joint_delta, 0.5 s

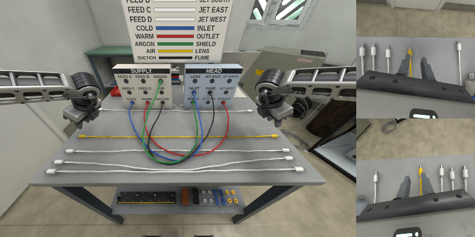R joints 112 50 -123 98 -108 92 -55, 484 -387 89, 11 -56 -82, -98 -19 0, 28. L joints 111 52 -122 100 -110 91 -56, 482 386 82, 14 55 -82, 97 -23 1, 28. Torso joints 342. Base. Head 0 40. Camera 125 0 405, 76 0 -64, 0 -100 0

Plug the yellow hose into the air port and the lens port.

R442503488446498484566500 L445492493432515504585500 B500500500
